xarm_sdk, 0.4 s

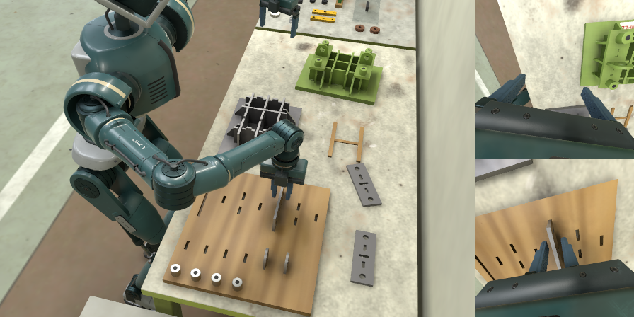R 496 -174 900, 0 1 -100, 100 0 0, 26. L 359 440 1019, -1 1 -100, 93 -36 -1, 110. Base. Camera 589 -1012 1875, -17 68 -71, 97 25 0
right.set_servo_cartesian([496.1, -174.3, 899.8, 179.9, -0.4, 90.1])
right.set_gripper_position(199)
left.set_servo_cartesian([359.5, 439.7, 1019.4, -179.5, -0.3, 68.8])
left.set_gripper_position(850)
base.move(0.0, 0.0, 0.0)

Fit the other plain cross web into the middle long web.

right.set_servo_cartesian([496.0, -174.5, 900.2, 179.9, -0.4, 90.1])
right.set_gripper_position(0)
left.set_servo_cartesian([359.6, 439.5, 1019.6, -179.5, -0.3, 68.8])
